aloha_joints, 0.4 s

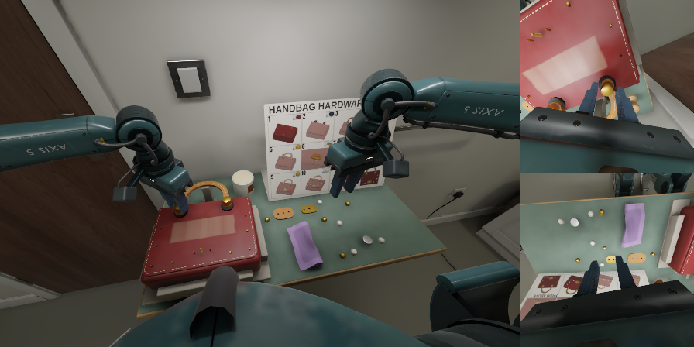R joints 114 64 -105 126 -78 90 -130, 353 -248 173, -1 0 -100, -18 98 0, 30. L joints 98 40 -99 111 -86 84 -147, 420 139 119, 0 0 -100, 60 80 0, 31. Torso joints 348. Base. Head -10 43. Camera 111 -14 482, 72 -13 -68, -18 -98 0
[1.707, 0.696, -1.723, 1.930, -1.495, 1.473, -2.562, 0.29, 1.987, 1.121, -1.834, 2.206, -1.354, 1.564, -2.265, 0.27, 0.348, 0.000, 0.000, 0.000, -0.176, 0.751]

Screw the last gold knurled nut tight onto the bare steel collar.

[1.742, 0.542, -1.673, 1.862, -1.436, 1.513, -2.347, 0.29, 1.987, 1.121, -1.834, 2.206, -1.354, 1.565, -2.265, 0.27, 0.348, 0.000, 0.000, 0.000, -0.176, 0.750]
